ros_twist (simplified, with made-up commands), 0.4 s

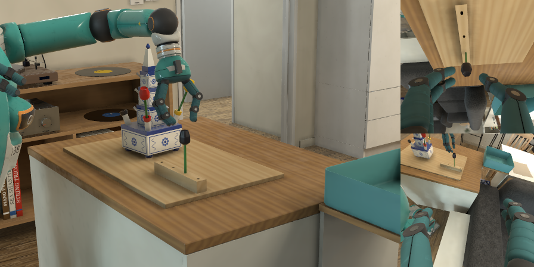R 155 -406 334, 69 30 -66, 56 -79 22, 126, tips 0 -75 146, 12 74 147, -12 74 147. L 542 -53 177, 12 -31 -94, 96 28 2, 43, tips 0 31 146, 12 -29 146, -12 -30 147. Base. Camera 292 -1537 537, 19 95 -26, 98 -20 -2

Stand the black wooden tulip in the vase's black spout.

right_twist: {linear: {x: 0.000, y: 0.000, z: 0.000}, angular: {x: 0.00, y: 0.00, z: 0.00}}
right_gripper: {position: 0.126}
right_thumb: {thumb_x: 0.000, thumb_y: 0.000, thumb_z: 0.000}
right_index: {index_x: 0.000, index_y: 0.000, index_z: 0.000}
right_middle: {middle_x: 0.000, middle_y: 0.000, middle_z: 0.000}
left_twist: {linear: {x: 0.002, y: -0.009, z: -0.017}, angular: {x: -0.02, y: -0.01, z: 0.00}}
left_gripper: {position: 0.043}
left_thumb: {thumb_x: 0.000, thumb_y: -0.003, thumb_z: 0.000}
left_index: {index_x: 0.000, index_y: 0.000, index_z: 0.000}
left_middle: {middle_x: 0.000, middle_y: 0.000, middle_z: 0.000}
cmd_vel: {linear: {x: 0.000, y: 0.000}, angular: {z: 0.000}}
